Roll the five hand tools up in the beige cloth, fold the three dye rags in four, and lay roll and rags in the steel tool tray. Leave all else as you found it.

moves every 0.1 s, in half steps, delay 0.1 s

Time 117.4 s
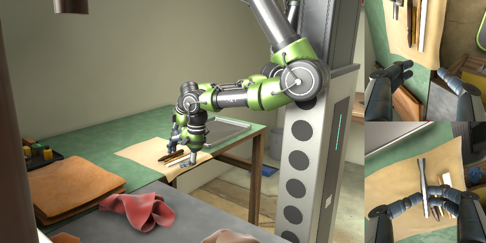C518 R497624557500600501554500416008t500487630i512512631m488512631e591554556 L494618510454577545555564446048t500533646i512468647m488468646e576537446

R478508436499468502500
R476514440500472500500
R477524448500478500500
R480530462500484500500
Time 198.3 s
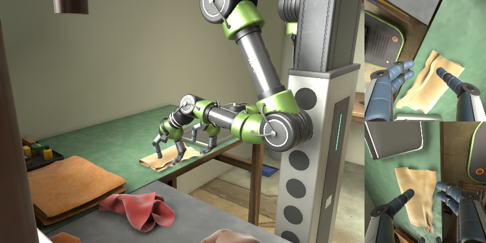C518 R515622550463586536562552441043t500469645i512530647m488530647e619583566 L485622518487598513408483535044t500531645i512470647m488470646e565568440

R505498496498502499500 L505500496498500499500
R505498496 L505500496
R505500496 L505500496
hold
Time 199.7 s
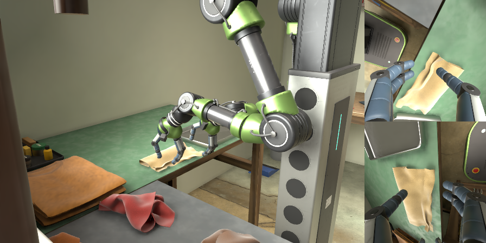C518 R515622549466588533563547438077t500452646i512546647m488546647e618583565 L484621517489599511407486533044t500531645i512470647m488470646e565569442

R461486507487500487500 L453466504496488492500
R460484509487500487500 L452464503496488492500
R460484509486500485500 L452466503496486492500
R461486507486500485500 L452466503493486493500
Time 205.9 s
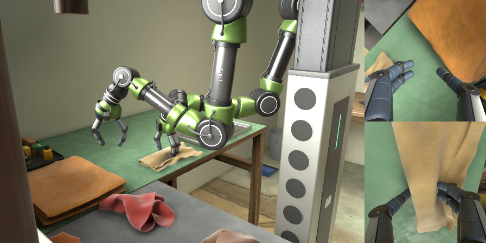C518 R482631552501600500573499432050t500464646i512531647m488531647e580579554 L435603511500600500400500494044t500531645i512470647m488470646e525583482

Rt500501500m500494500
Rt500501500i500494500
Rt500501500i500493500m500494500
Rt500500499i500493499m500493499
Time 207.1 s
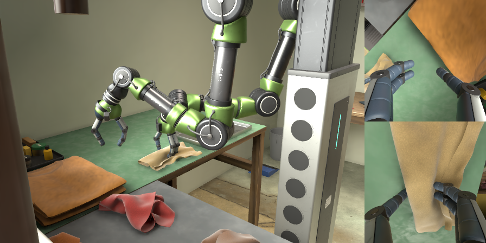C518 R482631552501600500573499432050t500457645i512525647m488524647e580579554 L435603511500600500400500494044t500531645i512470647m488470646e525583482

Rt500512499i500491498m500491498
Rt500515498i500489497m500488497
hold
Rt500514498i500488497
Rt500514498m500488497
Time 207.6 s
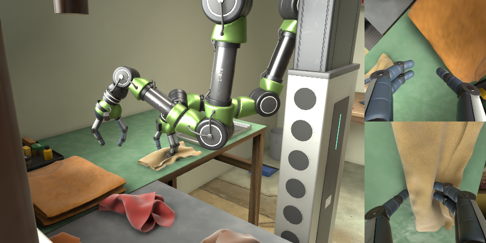C518 R482631552500600500573500432047t500459645i512524646m488523647e580579554 L435603511500600500400500494044t500531645i512470647m488470646e525583482

hold
Rt500514498
hold
Ri500489497
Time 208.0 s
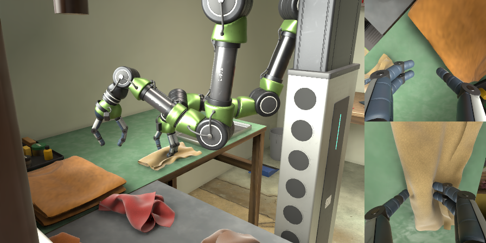C518 R482630552500600500573499432045t500460645i512523646m488523647e580579554 L435603511500600500400500494044t500531645i512470647m488470646e525583482

hold
hold
hold
hold
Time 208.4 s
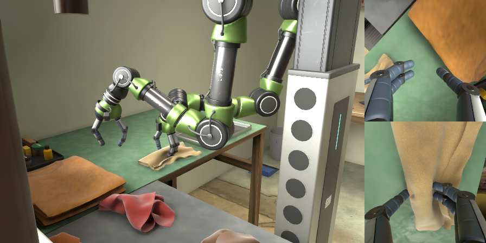C518 R482630552500600500573499432045t500460645i512522646m488523647e580579554 L435603511500600500400500494044t500531645i512470647m488470646e525583482

hold
hold
hold
hold
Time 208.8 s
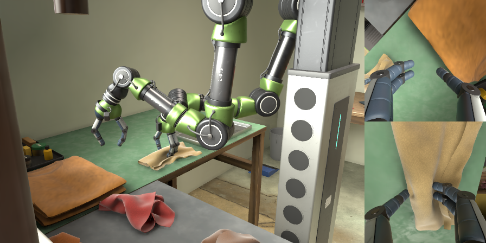C518 R482630552500600500573499432045t500460645i512522646m488523647e580579554 L435603511500600500400500494044t500531645i512470647m488470646e525583482

hold
hold
hold
hold
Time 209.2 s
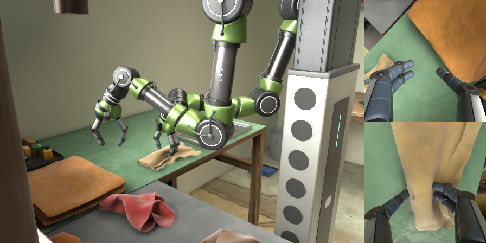C518 R482630552500600500573499432045t500460645i512522646m488523647e580579554 L435603511500600500400500494044t500531645i512470647m488470646e525583482

hold
hold
Rm500488497
hold
hold
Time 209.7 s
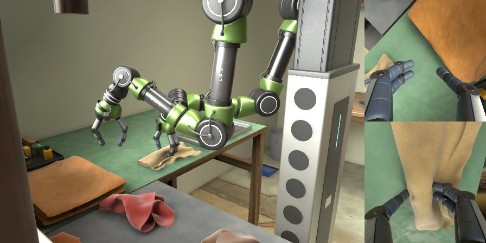C518 R482630552500600500573499432045t500460645i512522646m488523647e580579554 L435603511500600500400500494044t500531645i512470647m488470646e525583482

hold
hold
hold
hold
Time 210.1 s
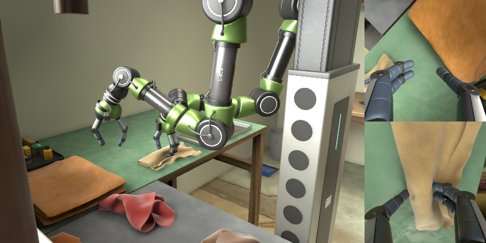C518 R482630552500600500573499432045t500460645i512522646m488523647e580579554 L435603511500600500400500494044t500531645i512470647m488470646e525583482

R503504499
R503502499
R503500499
R503498499
R504496501
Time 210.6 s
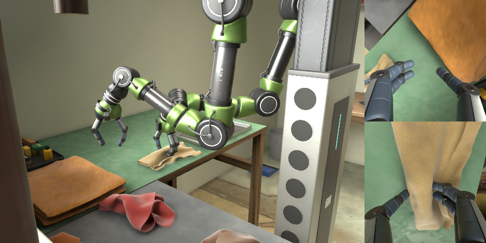C518 R482630552500600500573499432044t500461645i512522646m488522647e579579554 L435603511500600500400500494044t500531645i512470647m488470646e525583482

R504496501t500514499i500490498
R506496499m500489497
R504496498i500491498
R504496498t500513498i500490497m500489497
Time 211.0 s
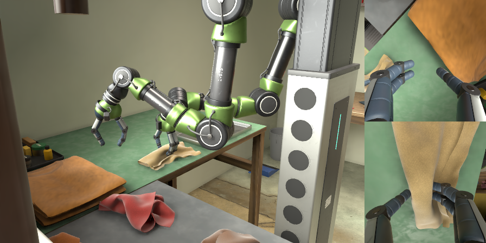C518 R482629552500600500573500432039t500463645i512519646m488519646e580579554 L435603511500600500400500494044t500531645i512470647m488470646e525583482

R503496499t500510499i500492498m500492498
R503496499m500492498
R503496499t500511498i500492498m500491497
R503494499t500512498i500491498
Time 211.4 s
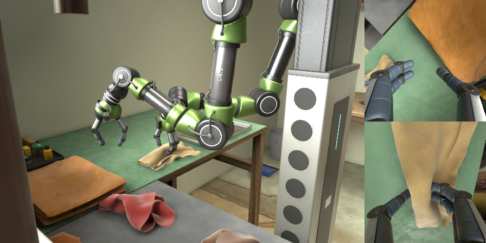C518 R482628552500600500573500432036t500464645i512517646m488517646e580579554 L435603511500600500400500494044t500531645i512470647m488470646e525583482

R503492499
Rt500506499i500495499m500495499
R503494499t500504500i500497500
R503494499i500497499
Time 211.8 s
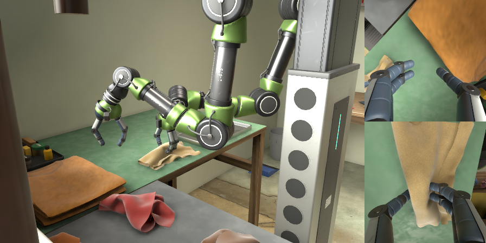C518 R482627552500600500573500432030t500467645i512515646m488515645e580579554 L435603511500600500400500494044t500531645i512470647m488470646e525583482

R502492501t500504500i500496499
R502492501
R502492501t500504499i500496499m500497499
R503492499m500496499
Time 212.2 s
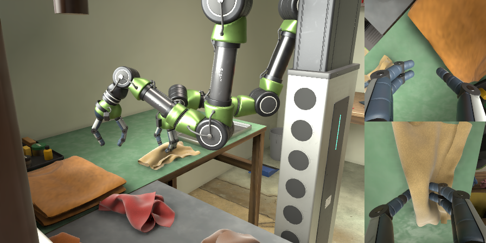C518 R482626552501600500573499432028t500469645i512514646m488513646e579579554 L435603511500600500400501494044t500531645i512470647m488470646e525583482

R503492499t500504500i500496500
R503492499t500504500i500496500m500496500
Rt500504500i500496499m500496500
R503494499t500505499i500495498m500495499
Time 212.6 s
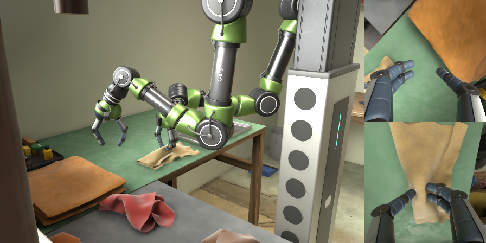C518 R482625552500600500573499432020t500473644i512510646m488510645e579579554 L435603511500600500400500494044t500531645i512470647m488470646e525583482

Rt500506499i500495499m500495499
Rt500506499i500495499m500495499
Rt500506499i500495499m500495499
Rt500506499i500494499m500494499
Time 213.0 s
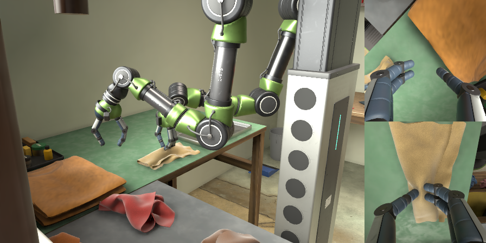C518 R482624552500600500573499432008t500479643i512505644m488504644e579579554 L435603511500600500400500494044t500531645i512470647m488470646e525583482

Rt500506498i500494498m500494498
Rt500506499i500495499m500495499
Rt500505499i500495499m500495499
hold
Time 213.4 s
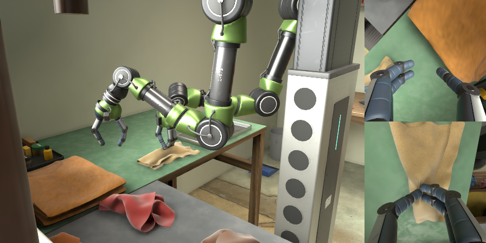C518 R482624552501600500573499432000t500486642i512499643m488499643e579579554 L435603511500600500400500494044t500531645i512470647m488470646e525583482

Rt500505498i500496499m500495498
Rt500506498i500496499m500495498
R502500501t500502499i500501500m500499500
R499498502t500488502i500521504m500520504
Rt500471503i500541504m500536504
R499496502t500467503i500544503m500541503
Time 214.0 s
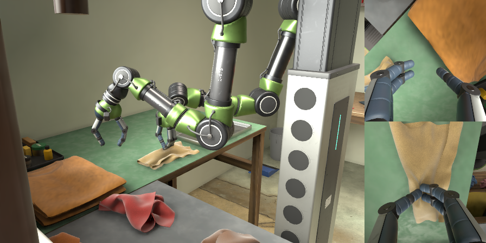C518 R482624552501600500573499432000t500484643i512501644m488501645e579579554 L435603511500600500400500494044t500531645i512470647m488470646e525583482

R501498503i500530500
R501498503t500489499i500518498m500521498
R501498503
R501496503
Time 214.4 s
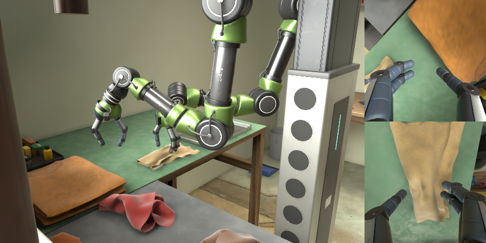C518 R481624552501600500573499432073t500452646i512543647m488541648e579579554 L435603511500600500400500494044t500531645i512470647m488470646e525583482

R501496503
R501496503i500501500
hold
hold
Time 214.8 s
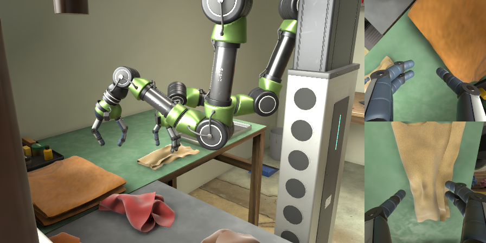C518 R481624553500600500573499432079t500451645i512548646m488548646e578579554 L435603511500600500400500494044t500531645i512470647m488470646e525583482

hold
R502498501 L505500503t500504500i500496500m500495500
R503496502 L508504506500504500500t500513500i500487500m500487500
R507496505501500503500 L515510513500508500500t500517500i500483500m500482500
R509494508 L522514518500514500500i500486500m500486500
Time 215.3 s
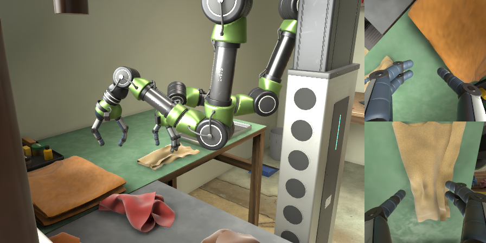C518 R481624553501600500573499432080t500451645i512548646m488548646e578579554 L436603511501600500400501494052t500535645i512466647m488466646e525583481

R510492510 L529518522500516500500
R510490510 L529520525499518502500
R510490510 L529522525499520502500
R512492511 L529524525502520501500
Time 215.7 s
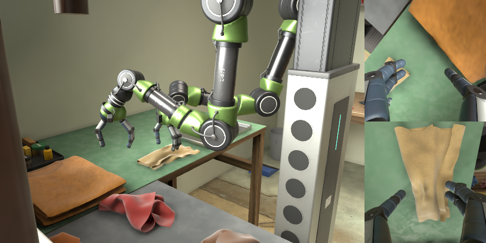C518 R482623555499600500573500432080t500451645i512548646m488548646e580579555 L439606514501600500400501502079t500548645i512453647m488452646e529584480

R511492512 L531524526502520501500
R513492513 L531524526502520501500
R516494516 L531522526500518500500
R519496518 L532522524500518500500
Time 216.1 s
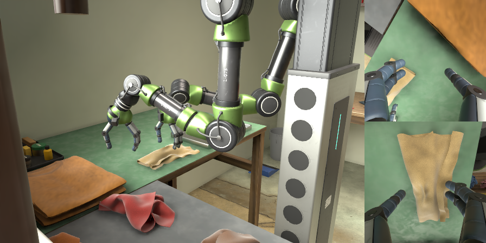C518 R483621556499600500573500432080t500451645i512548646m488548646e581580555 L444610519500600500401500514079t500549645i512452647m488452646e533584478

R523498523 L532522524500516500500
R525500527 L532522524500514500500
R528502529 L532522524500514500500
R532504532 L531522526500514500500
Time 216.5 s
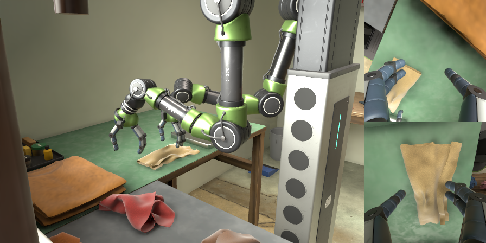C518 R487621560499600500573500432080t500451645i512548646m488548646e585581556 L449614523500600500403500523079t500549645i512452647m488452646e536583476

R532506532 L531522526502514501500
R532506532500498500500 L532522524502512501500
R532506532 L532522524500512500500
R532506532 L530522523500512500500
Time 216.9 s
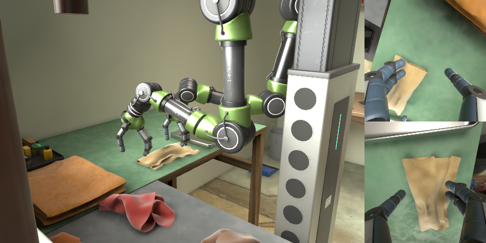C518 R491622565499600500574500432080t500451645i512548646m488548646e590582558 L453618527500600500405500531079t500549645i512452647m488452646e539583473

R532506532 L530522523500512500500
R530504530 L529520522501512498500
R523504523 L524516519501510498500
R518502517 L516510511
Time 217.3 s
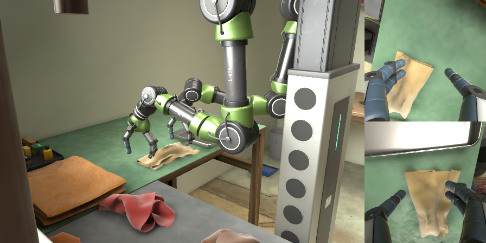C518 R496623570499600500574500433080t500451645i512548646m488548646e595583558 L458622531500600499407500537079t500549645i512452647m488452646e540583471

L510506507502504501500
hold
hold
hold
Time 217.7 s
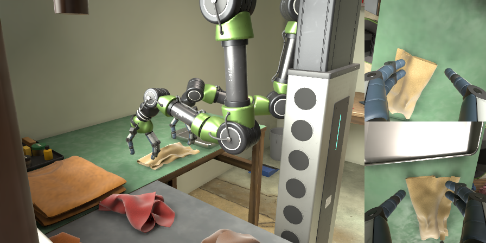C518 R498624572499600500574500433080t500451645i512548646m488548646e597583559 L460623533500600500408500540079t500549645i512452647m488452646e541583470

R503498499502498501500t500505500i500496500m500495500 L504500498t500496500i500504500m500505500
R505500496t500513500i500488500m500488500 L506500495t500488500i500512500m500512500
R508500491502500501500t500513500i500488500m500488500 L511500491502500501500t500488500i500512500m500512500
R511502488503500502500t500512500i500488500m500488500 L517500490t500488500i500512500m500512500
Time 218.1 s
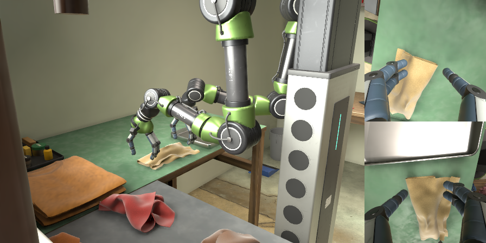C518 R499624572499600500575501433065t500459645i512541647m488541646e597583559 L460624532500600500409500540065t500542645i512459647m488459646e541583470

R513502485t500502500i500499500m500499500 L520502489502500504500t500498500i500501500m500502500
R516502484503500502500t500506499i500495499m500495499 L521502488502500504500t500492499i500506499m500506499
R516502484503500502500t500501500i500499500m500499500 L521502488504500505500t500499500i500501500m500501500
R516502484505500503500t500505500i500495500m500496500 L522502486t500493499i500506500m500505500
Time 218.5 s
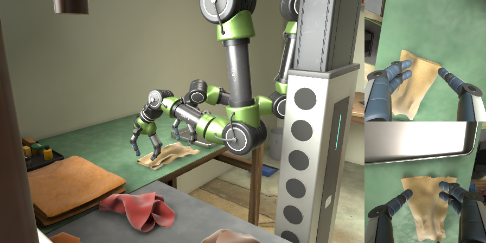C518 R501624570498600502574503433050t500467645i512534646m488534646e600583558 L463624530498600502409498540049t500533645i512466646m488467646e545582467

R514502483t500501501i500497501 L521502488503502502500t500499500i500503500m500502500
R516504484503500502500t500503500i500498500 L521502488503502502500t500495500i500504500m500503500
R513504485502500504500t500508498i500494499m500493499 L519504486503502502500t500501500i500501500m500501500
R512506486502500504500t500499500i500499500m500498500 L518508488502500504500
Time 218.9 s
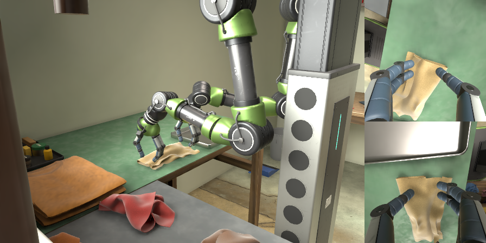C518 R503625567497600504574505433044t500470645i512531647m488531646e603584558 L466625529497600503409495541042t500529645i512470646m488470646e549581464

R510510490t500498500 L513512492t500502500
R507514493t500496501 L509516494
R505518496 L505518496502500501500
R504520498 L503518499
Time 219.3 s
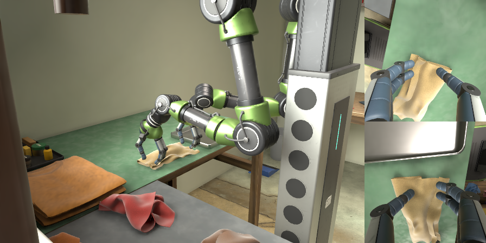C518 R504627566495600505574507433043t500470645i512530647m488529646e605584558 L468627527495600504409494541043t500531645i512470646m488470646e551580461

R503516499 L503516499
R501512498 L503510499
hold
hold
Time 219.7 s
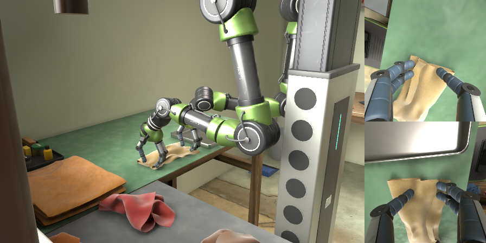C518 R504629566495600505574507433043t500469645i512530647m488529646e605584558 L468629527495600505409493541043t500531645i512470646m488470646e552579461

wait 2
L501500498
R502500501 L500502500
R502502501 L500504500
R502504501 L502504501
R503506499 L503504499
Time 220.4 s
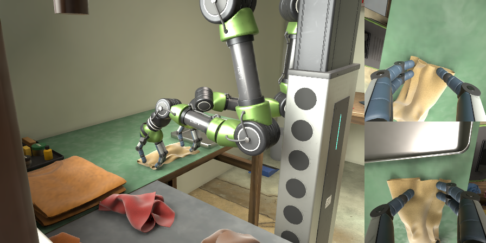C518 R504630566495600505574507433043t500469645i512530647m488529646e605584558 L468630527495600505409493541043t500531645i512470646m488470646e552580461

L503504499
R503504499 L501504498
R500504500 L501504498
R500506500 L500504500
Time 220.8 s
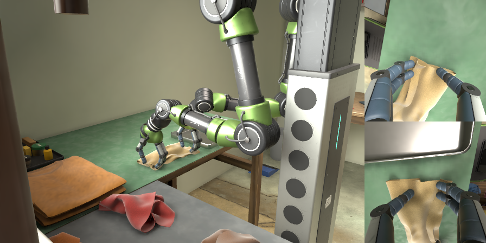C518 R504631566495600505574507433043t500469645i512530647m488529646e606584558 L468631527495600505409493541043t500531645i512470646m488470646e552579461

R500506500 L502506501
hold
hold
L500504500i500499501
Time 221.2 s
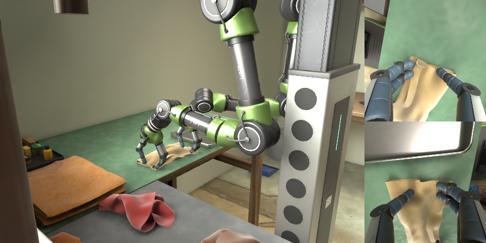C518 R504631566495600505574507433043t500469645i512530646m488529646e605584558 L468631527495600505409494541043t500531645i512471646m488470646e552579461

Rm500501501
Lm500500501
hold
Rm500502501 Li500498502
R503504499t500491500i500510501m500511501 L503504499t500509500i500488501m500490500
R504504498t500483500i500521500m500522500 L504504498t500518501i500477501m500478500
R508506496t500478500i500530499m500532499 L507504497t500519500i500471499m500473499
R510506492i500529498m500531497 L508504496i500472498m500476498
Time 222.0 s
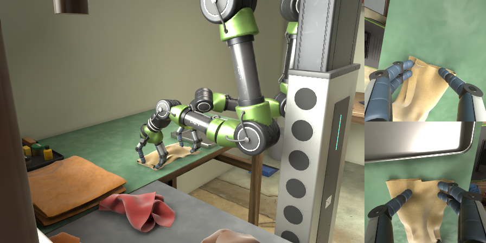C518 R504631566495600505574507433057t500462646i512536647m488536647e605584558 L468631527495600505409494541057t500539645i512465647m488463647e552580461

R512506494i500523498m500524497 L511506495i500478498m500484498
R510506492i500514498m500515497 L511504495t500502500i500486498m500491498
R509504494t500497500m500505499 L511504495t500498500i500496500m500500501
R509504494t500504500i500496501m500493502 L511504495t500492500i500510502m500510502
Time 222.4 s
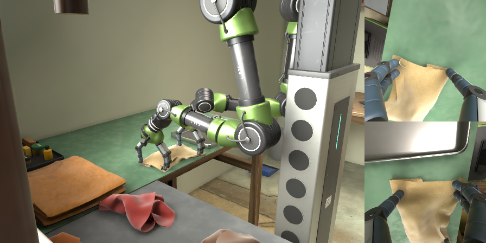C518 R505631565496600505574506433100t500447646i512563645m488566644e606584558 L469631527495600504409494541095t500551645i512439645m488439645e552579460

R509504494t500510500i500487502m500485503 Lt500485499i500518502m500516502
R510504492502502501500t500515500i500482503m500482504 L508504496t500481499i500522502m500520502
R509504494t500513499i500483502m500484502 L508504496t500487499i500519501m500516501
R508506496t500507499i500487501m500487501 Li500514500m500511499
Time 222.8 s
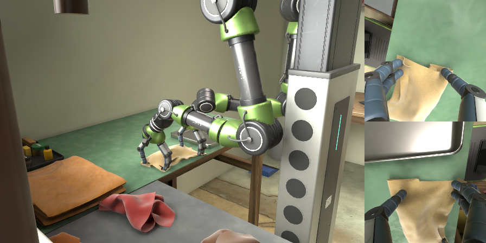C518 R506631564496600504574506433085t500456646i512557646m488558646e607584558 L471631526496600504409494541070t500537645i512450646m488451647e553579459

R508508496t500488500i500499500m500496500 L507506497t500496500i500510500m500508499
R508506496t500484501i500505500m500502500 L507504497i500507500m500506499
R508506496t500486500i500507500 L508504496
R509506494i500507500m500504500 L507504497
